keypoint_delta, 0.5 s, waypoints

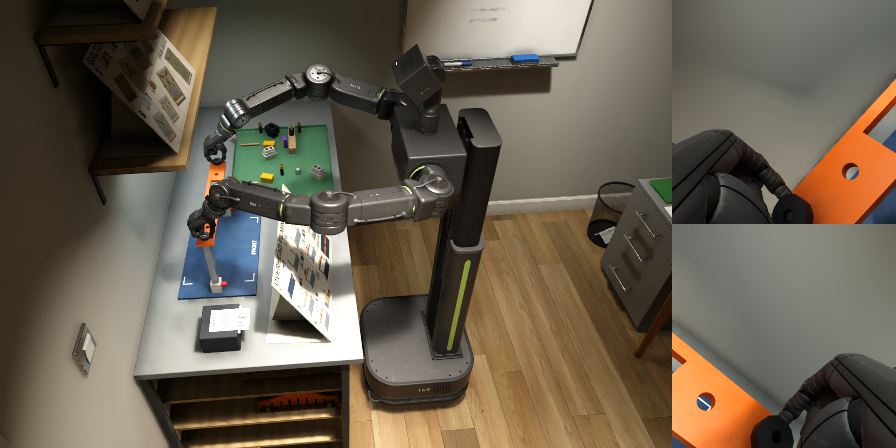R -422 1130 1497, 2 100 0, -100 2 -1, 13, tips 10 21 104, 13 56 104, 5 36 58, -8 34 52, -17 33 47. L -402 1129 1138, 2 100 -1, 100 -2 -6, 12, tips 13 -22 104, 13 -57 105, 5 -36 58, -8 -34 52, -17 -33 47. Base. Camera 1386, -1 69 72, 100 2 0

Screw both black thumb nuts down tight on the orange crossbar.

R500499499479500486514499512t502507499i502495499m500500499r500500498l500500499 L498499497478501490514500515t500496499i500504499m500500499r499500498l500500498 B500500500
